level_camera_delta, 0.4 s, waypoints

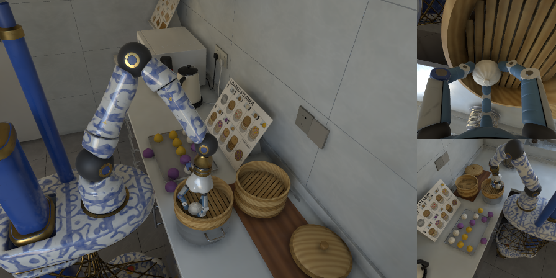R -22 823 657, -12 97 -19, 99 12 -4, 47, tips 0 -32 146, 28 16 147, -27 16 146. Base. Camera 968, 2 62 79, 100 -3 0

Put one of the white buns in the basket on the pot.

R497514498500500500501t500499500i501500500m500501500 B500500500
